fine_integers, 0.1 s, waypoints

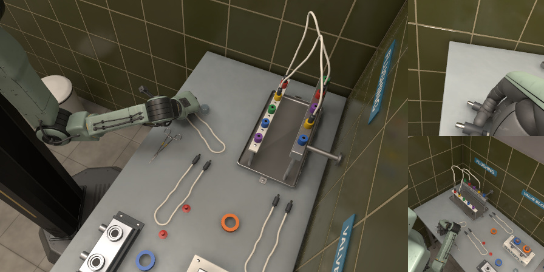R 477 128 866, -21 30 -93, 82 57 0, 1, tips 23 41 128, 25 68 130, 8 54 74, -14 51 66. Base. Camera 521 -584 1770, 4 55 -83, 100 -7 0
47651,12783,86602,-12983,-24803,-2475,121,2270,4067,12805,2455,6783,12986,789,5414,7408,-1356,5098,6633,0,0,0

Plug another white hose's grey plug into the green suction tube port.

47652,12784,86647,-13102,-24742,-2493,0,2385,5321,12118,2637,5680,12382,790,5451,7448,-1354,5177,6618,3,0,3
